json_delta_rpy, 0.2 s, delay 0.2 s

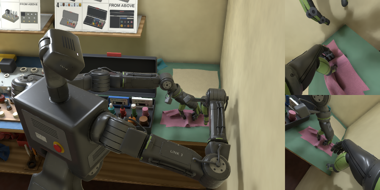R 483 -327 942, 1 0 -100, 85 53 1, 49, tips 14 15 125, 21 79 125, 4 79 126, -12 80 122, -28 82 110. L 548 -220 834, 1 -2 -100, -43 90 -2, 28, tips 16 -29 123, 21 -73 125, 4 -72 124, -13 -69 122, -28 -71 109. Base. Camera -541 -741 1953, 63 45 -63, 56 -83 -4

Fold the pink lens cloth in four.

{"right": {"grip": 0.52}, "left": {"grip": 0.21, "index": {"index_x": 0.0, "index_y": 0.9, "index_z": 0.0}, "middle": {"middle_x": 0.0, "middle_y": 1.2, "middle_z": 0.0}, "little": {"little_x": -0.1, "little_y": 1.2, "little_z": 0.0}}}
